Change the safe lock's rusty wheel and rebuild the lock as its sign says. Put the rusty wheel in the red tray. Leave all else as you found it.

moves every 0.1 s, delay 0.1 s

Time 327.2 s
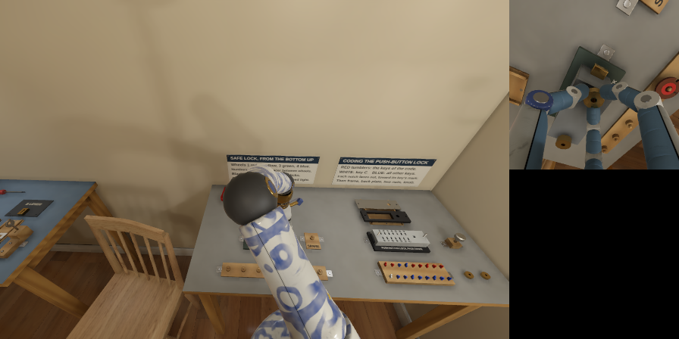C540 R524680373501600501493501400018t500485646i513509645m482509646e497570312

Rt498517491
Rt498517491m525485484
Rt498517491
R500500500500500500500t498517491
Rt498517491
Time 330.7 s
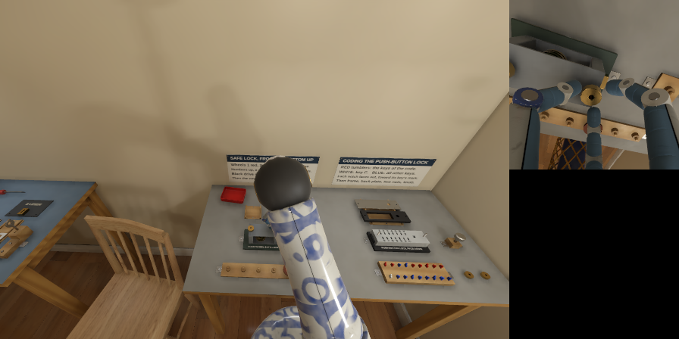C540 R524680372500600501599500486035t500474646i522512647m477513646e511562313

R500499500500441501500
R500500500500441500500
R500500500501441500500
R500500500500441500500
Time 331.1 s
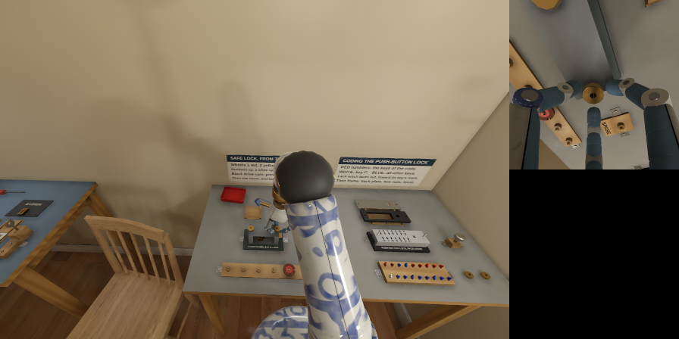C540 R524679372499600501581500558035t500474646i522512647m477513646e520560314

R500499500500441500500
R499499500500441500500
R499499500500441500500
R500500500500442500500
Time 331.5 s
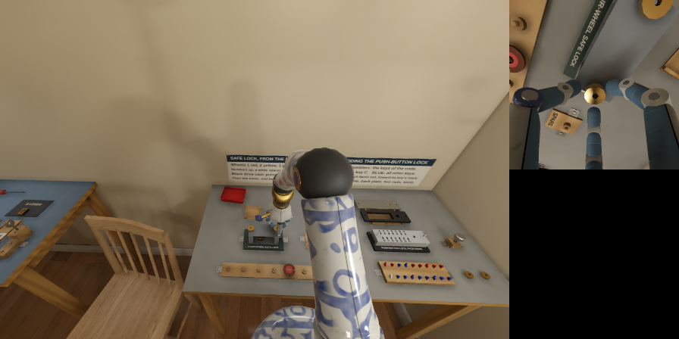C540 R524679372499600500506500600035t500474646i522512647m477513646e528559315

R500500500500441500500
R500500500500440501500
R500499500500441501500
R500500499500440500500
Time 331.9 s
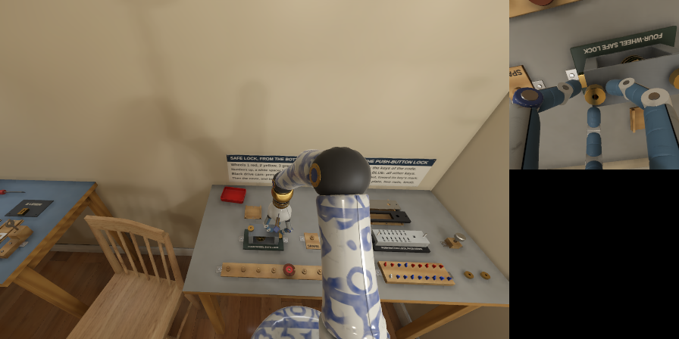C540 R524679372499600499421500561035t500474646i522512647m477513646e535559317

R500500499501440500500
R500500500501441500500
R500499500501442500500
R499499500500441500500e513503502
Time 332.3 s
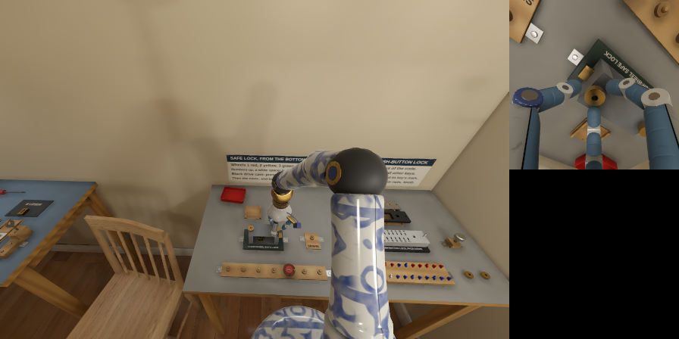C540 R524679372500600499402500479035t500474646i522512647m477513646e543560318

R500500499500440500500
R500500500501440500500
R500500500501441500500
R500500500501440500500
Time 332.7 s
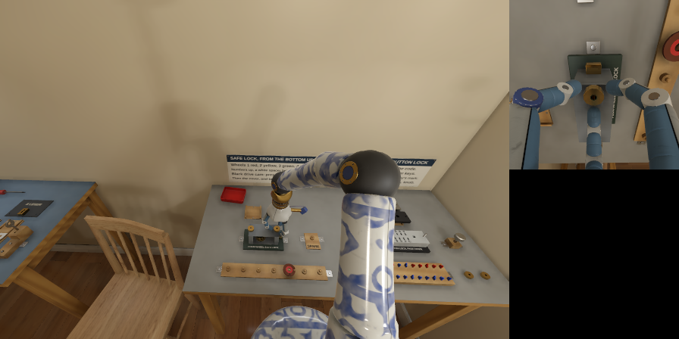C540 R524680372501600500454500411035t500474646i522512647m477513646e550562318

R500500499500441500500
R500500500500450500500
R500501500501461500500
R500501500501477500500
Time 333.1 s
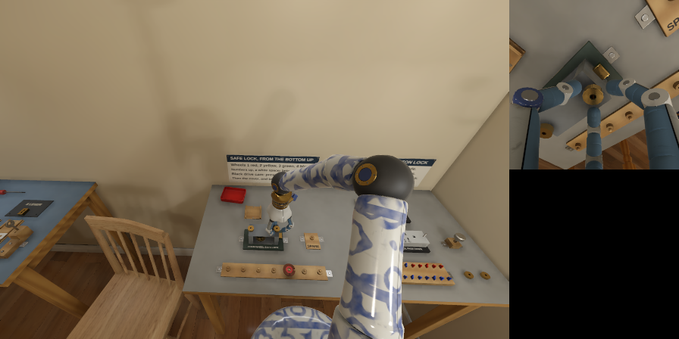C540 R524680372501600500531500405035t500474646i522512647m477513646e557566319

R500501499500491500500
hold
hold
Ri499500500
Rt500504500i496498500m504498500
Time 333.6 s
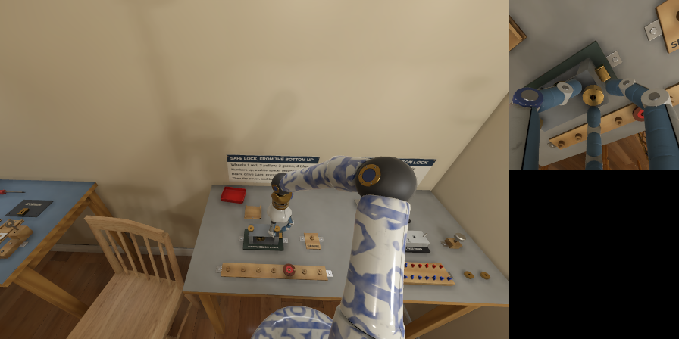C540 R524680372501600501544500410035t500474646i522512647m477513646e559567320

hold
Rt500504500i496497500m504498500
Rt500504500i496497500m504498500
Rt500504500i496497500m504498500
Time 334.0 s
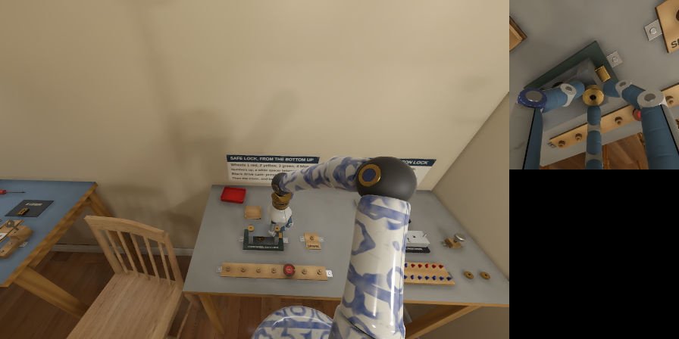C540 R524680372501600501544500410026t500479646i518510647m481511646e559566320

Rt500504500i495498500m504498500
Rt500499500i500500499m504498500
Rt500502499i496498498m502499499
Rt500510496i487492493m511493494
Rt500516493i480489489m517490490
Ri482490490
Rt500513494i483490490m516491491
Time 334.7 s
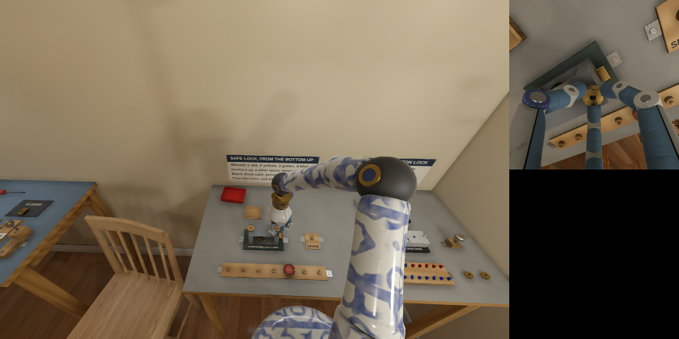C540 R524680372501600501544500410019t500481646i515508646m485509646e559567320

R500499500500508500500
R500499500500521500500
R499499500500536500500m515490491
R500500500500550500500
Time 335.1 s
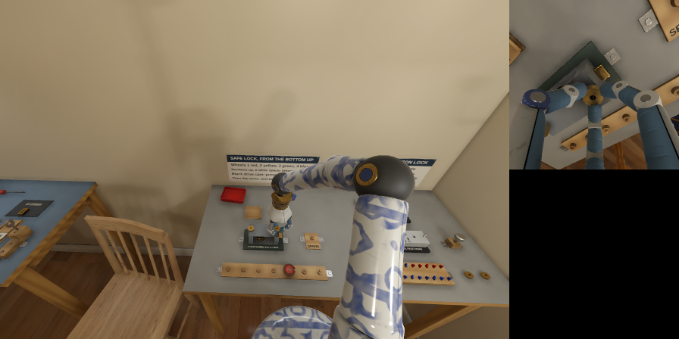C540 R524680372501600501524500403019t500482646i515508646m486510646e558566319

R500500500499557500500t500515493i481489489m516488490
R500500500499560500500t500517492i479488487m518487488
R500499500499560500500t500519490i477487485m520486486
R500499500500560500500m520485486
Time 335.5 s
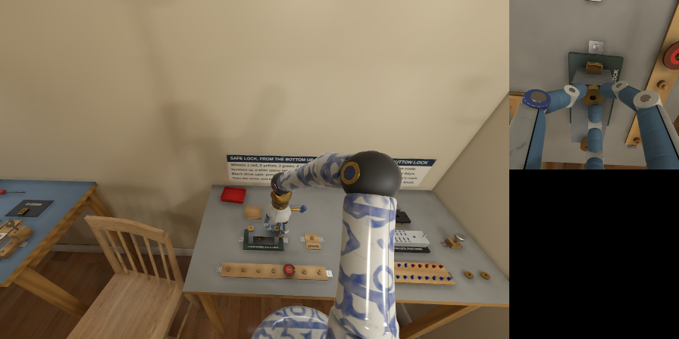C540 R524680372501600500444500417018t500482646i515508646m486509646e551563319

R501500500500560500500i477486485
R501500500499559500500
R501500500499559500500
R501500500499559500500
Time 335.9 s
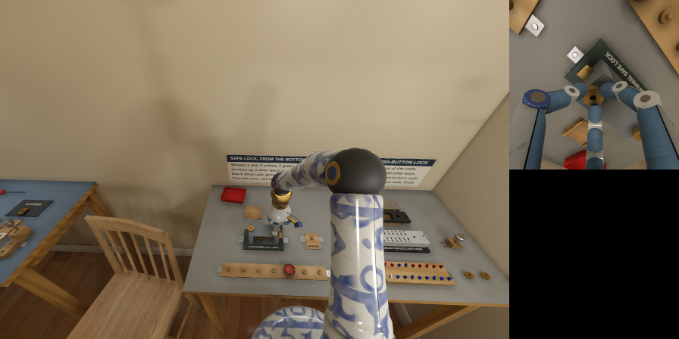C540 R524680372500600499402500479018t500482646i514508646m486510646e543561318

R501500499500560500500
R501500499500560500500
R501500499499560500500
R502500499499559500500m519483486
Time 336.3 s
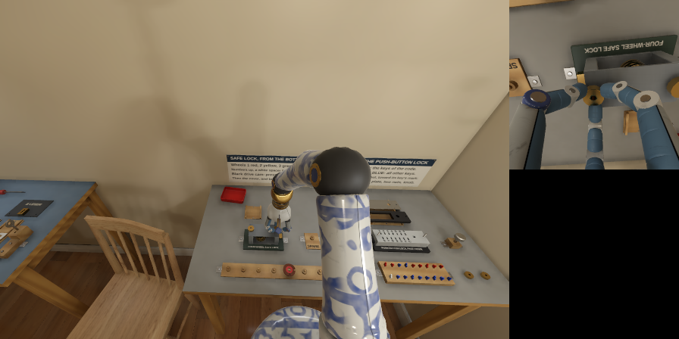C540 R524680372499600500422500562018t500482646i514509646m486510646e536559317

R501500499499559500500
R501500498499560500500
R501500498499559500500
R501500498499559500500
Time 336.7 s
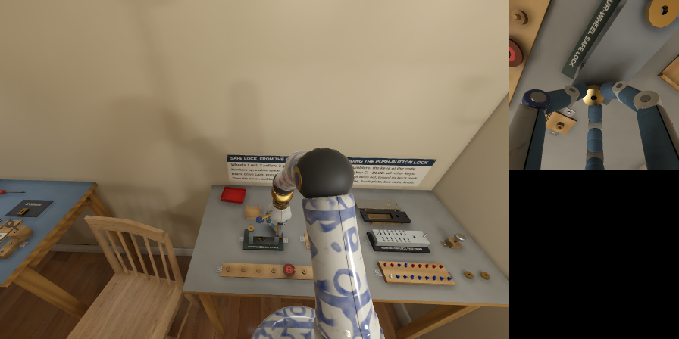C540 R524680372499600500509500600018t500482646i515509646m486510646e528559316

R501500498499559500500
R501500498499560500500
R500500498500560499500
R500500498500560499500
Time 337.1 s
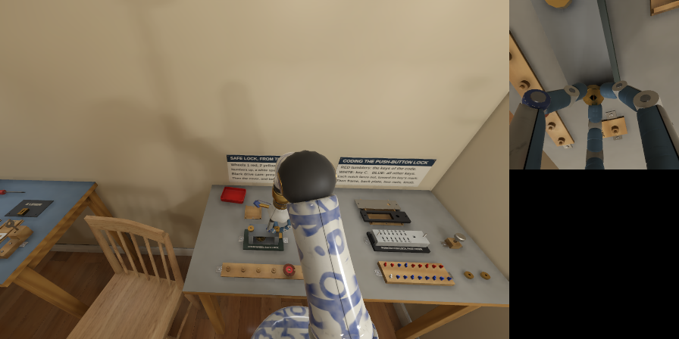C540 R524680372499600501582501557018t500482646i515508646m487509646e521560315

R500500498499560500500
R500501498499559500500
R500501498499559500500
R500500498500560500500
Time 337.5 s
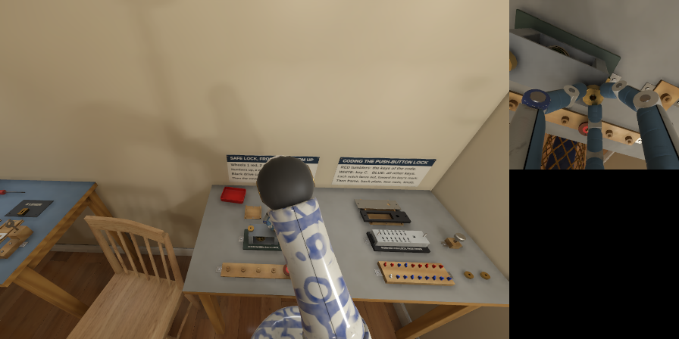C540 R524680372500600501599501485018t500482646i515508646m487509646e512562313

R500501499500560500500m518483486
R500501499499560500500
R500501499499560500500
R500501500499559499500e476515497
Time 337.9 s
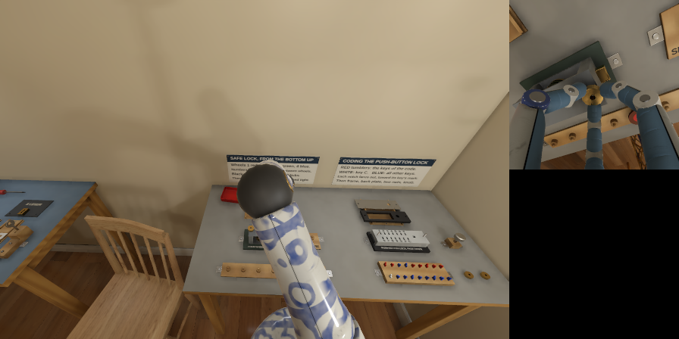C540 R524680372500600501541501409018t500481646i514508646m486508646e503565312

R500501500499550499500
R500501500500539500500
R501501500500523500500
R501500500500509500500
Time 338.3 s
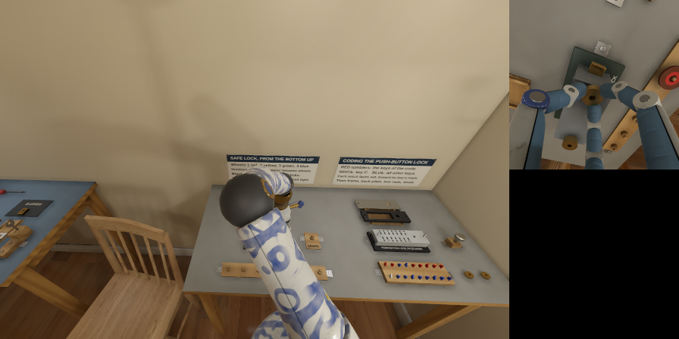C540 R524680372501600501476501403018t500481646i514508646m486508646e496570311

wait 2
Rt500513494i486490491m513489492
Rt500503499i496497499m503497499
Rt500499500i501500500m499500500
Rt500499500i501501500m499500500
Rt500498499i501501499m499501499
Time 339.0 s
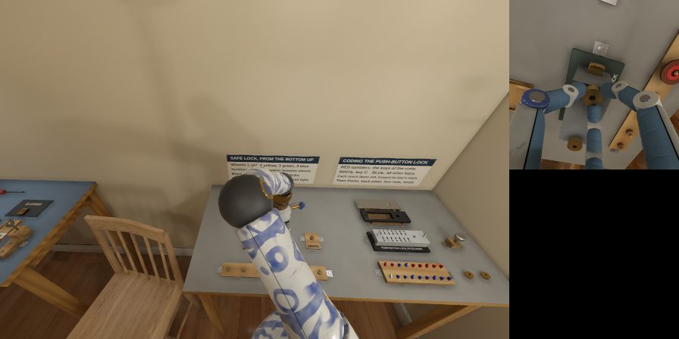C540 R524680372501600500472501404022t500480647i515509647m484509646e495570311

Rt500498499i502501499m499501499
Rt500494500i507504500m495503500
Rt500496500m494503500
Rt500497501m496502501
hold
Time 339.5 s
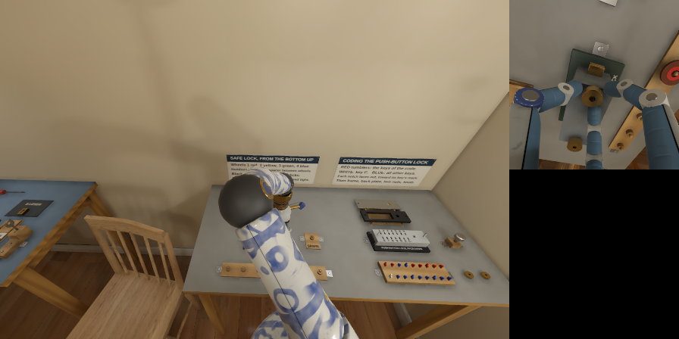C540 R524680372501600500472501404030t500476646i519511646m481511646e495570311

hold
hold
R500499500500497500500
R500498500500486500500
R500498500500472500500
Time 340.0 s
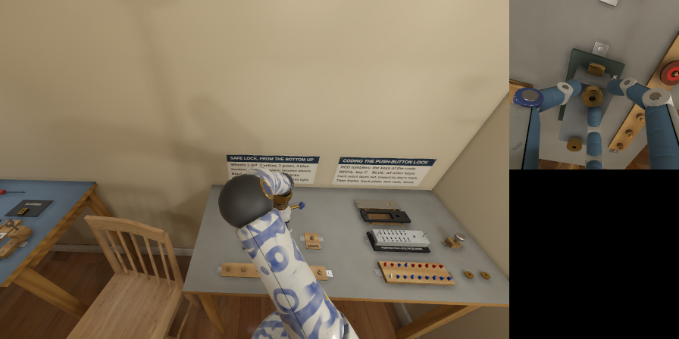C540 R524680372501600500474501403036t500474647i522513647m478513647e495570311

R501499500500456500500
R500499500500446500500
R500499500500442500500
R500499500501440500500
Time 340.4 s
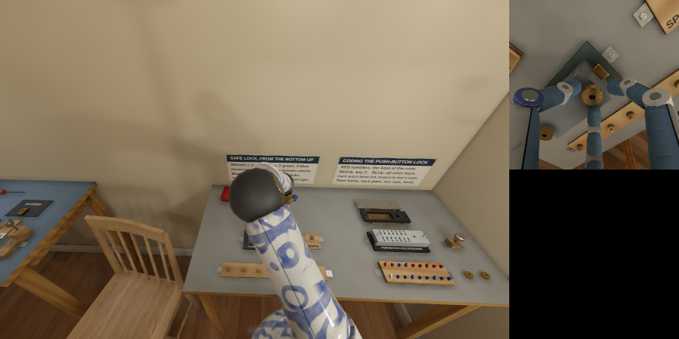C540 R524679372501600500532500405036t500474647i522513647m478513647e501566312

R501500500501441500500
R501500500500440500500
R500499500500440500500
R500499500500440501500
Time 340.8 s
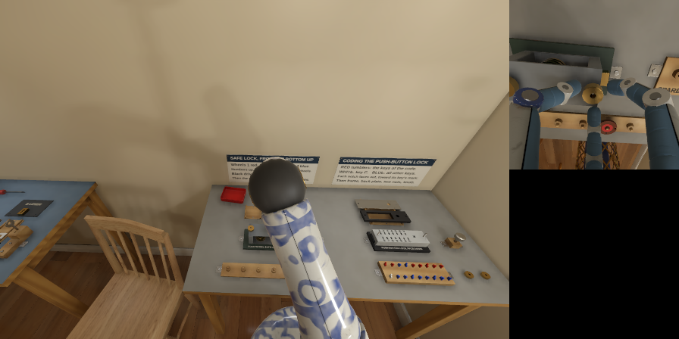C540 R524679372501600501593500464036t500474647i522513647m478513647e510562313

R500499500500441501500
R501500501500441500500
R500499500500441500500
R500499500500440500500
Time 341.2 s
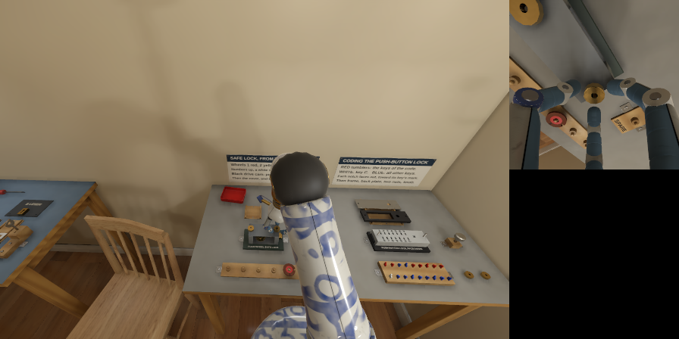C540 R524679372499600501592500539036t500474647i522513647m478513647e518560314

R500500500501440500500
R500500500500441501500
R500499500500440500500
R501499500500441500500
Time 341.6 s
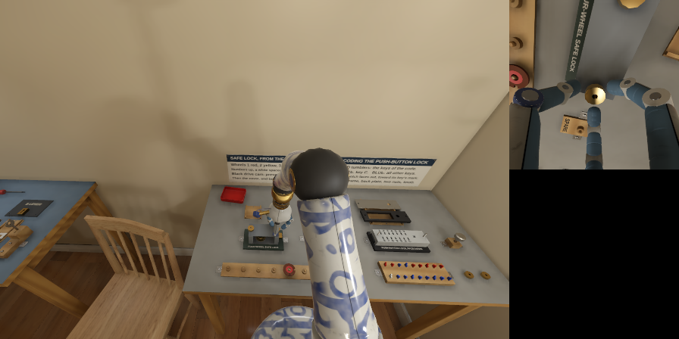C540 R524679372499600500528500596036t500474647i522513647m478513647e527559315

R500500500500441500500
R500500500500441500500e514501503
R500500500500441500500
R500500500500441500500
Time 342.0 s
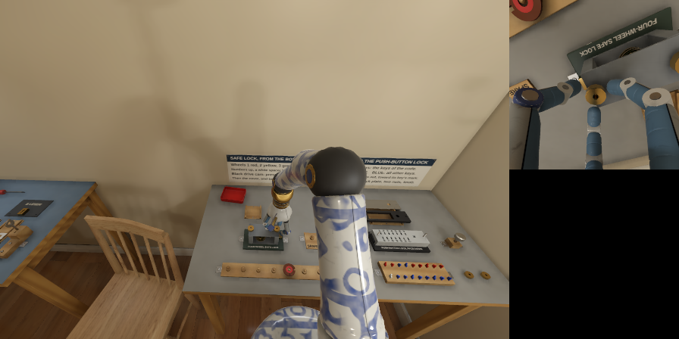C540 R524679372500600499435501576036t500474647i522513647m478513647e534559316

R500500500500441500500
R500499500500440500500
R500499500501441500500
R501500500501440501500
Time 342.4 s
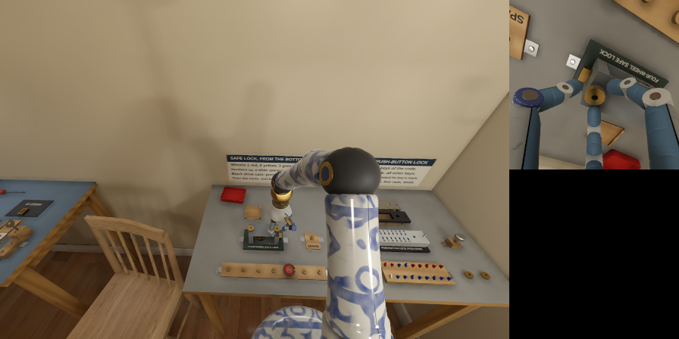C540 R524679372501600499400501499036t500474647i522513647m478513647e541560317

R501500500500441500500
R500500500500440500500
R499499500500440500500
R500499500501441500500
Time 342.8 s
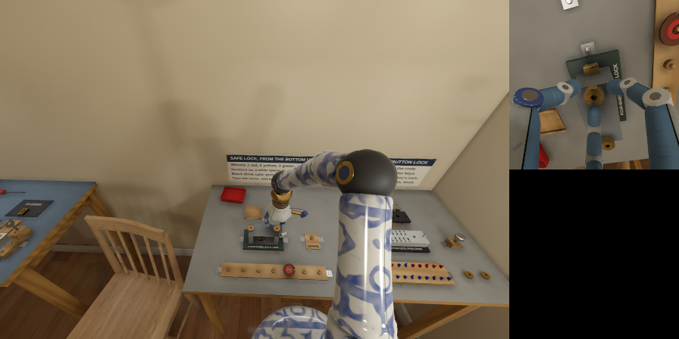C540 R524679372501600499437500422036t500474647i522513647m478513647e549562318

R501500500501441500500
R501500500501445500500
R500501499500455500500
R500502499500469500500
